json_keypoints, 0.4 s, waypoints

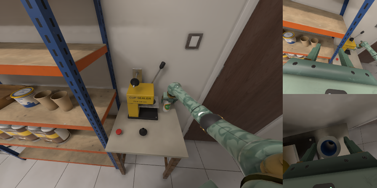R 628 -461 98, 34 -16 -93, -44 -90 0, 88. L 439 309 578, 80 -46 -39, -49 -87 2, 60. Base. Head -22 38. Camera 161 -32 647, 73 -29 -62, -37 -93 0
{"right": {"points": [587.9, -441.7, 208.9, 651.9, -412.6, 97.7, 604.8, -509.5, 97.5]}, "left": {"points": [343.9, 364.1, 625.2, 419.8, 274.2, 578.8, 459.1, 343.7, 577.2]}, "base": [0.0, 0.0, 0.000], "head": [-0.379, 0.665]}

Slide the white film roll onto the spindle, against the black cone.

{"right": {"points": [587.9, -441.2, 209.0, 644.0, -429.0, 97.6, 612.4, -493.4, 97.8]}, "left": {"points": [343.6, 363.9, 624.9, 419.6, 274.0, 578.7, 458.9, 343.5, 577.2]}, "base": [0.1, -0.1, 0.001], "head": [-0.378, 0.665]}
